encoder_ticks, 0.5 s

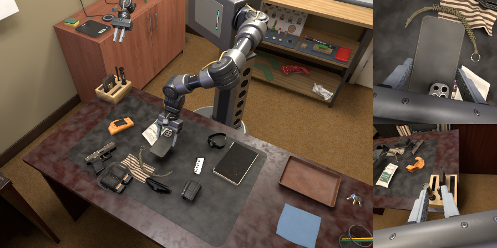R joints 89 78 -100 129 -26 -12 -90, 512 -303 1031, 63 53 -57, 64 -77 0, 24. L joints 91 33 -122 96 -57 -24 -5, 593 311 840, 35 16 -92, 40 -91 0, 79. Torso joints 753. Base. Camera 1009 1060 1890, -39 -55 -74, -82 57 1
3057,2939,915,3515,1753,1907,1022,24,3088,2423,663,3136,1396,1770,1994,79,753,0,0,2048

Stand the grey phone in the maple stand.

3058,2940,916,3515,1751,1909,1023,24,3165,2420,714,3175,1326,1871,2098,69,752,0,0,2048
